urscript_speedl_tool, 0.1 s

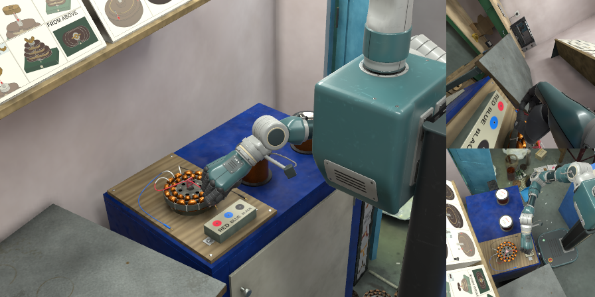R -75 899 1087, -47 88 6, -61 -28 -74, 0, tips 18 38 106, 19 52 108, 7 45 63, -10 43 56, -22 42 51. Base. Camera 969, -3 56 83, 100 5 0

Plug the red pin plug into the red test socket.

speedl(in_tool([0.028, 0.012, -0.007, 0.16, -0.69, -0.12]), a=5)
rq_move(253)
set_thumb([0.000, 0.000, 0.000])
set_index([0.000, 0.000, 0.000])
set_middle([0.000, 0.000, 0.000])
set_ring([0.000, 0.000, 0.000])
set_little([0.000, 0.000, 0.000])
set_base([0.000, 0.000, 0.00])
